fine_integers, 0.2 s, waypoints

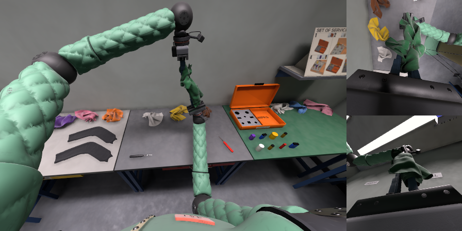R 698 -174 1187, 2 31 95, 14 -94 31, 17. L 707 -104 1333, -1 -9 -100, -100 9 0, 18. Base. Head -5 44. Camera 146 -7 1582, 71 -6 -70, -9 -100 0
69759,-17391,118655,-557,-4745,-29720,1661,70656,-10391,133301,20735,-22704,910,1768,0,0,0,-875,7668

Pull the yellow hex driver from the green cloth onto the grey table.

69750,-17385,118662,-556,-4761,-29718,1496,70642,-10413,133332,20734,-22700,914,874,-1,1,-3,-879,7668
